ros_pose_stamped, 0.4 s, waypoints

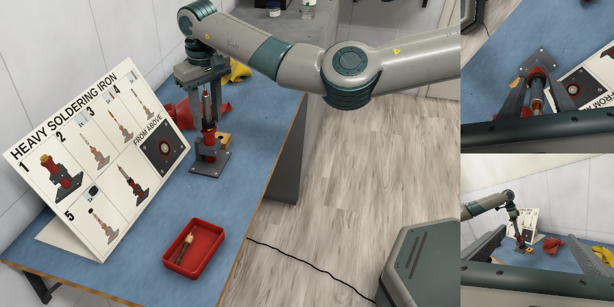R 602 -2 332, 60 80 -7, 75 -59 -29, 128. L 752 482 144, 0 0 -100, 34 94 0, 47. Camera 225 1134 721, 45 -63 -64, -83 -55 -4
right_pose: {position: {x: 0.6016, y: -0.0018, z: 0.3316}, orientation: {x: -0.696, y: -0.227, z: -0.557, w: 0.392}}
right_gripper: {position: 0.1280}
left_pose: {position: {x: 0.7518, y: 0.4819, z: 0.1439}, orientation: {x: 0.171, y: 0.985, z: -0.002, w: 0.001}}
left_gripper: {position: 0.0466}

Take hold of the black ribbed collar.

right_pose: {position: {x: 0.6014, y: -0.0013, z: 0.3316}, orientation: {x: -0.696, y: -0.227, z: -0.558, w: 0.392}}
left_pose: {position: {x: 0.7515, y: 0.4819, z: 0.1437}, orientation: {x: 0.162, y: 0.987, z: -0.002, w: 0.000}}
left_gripper: {position: 0.0244}
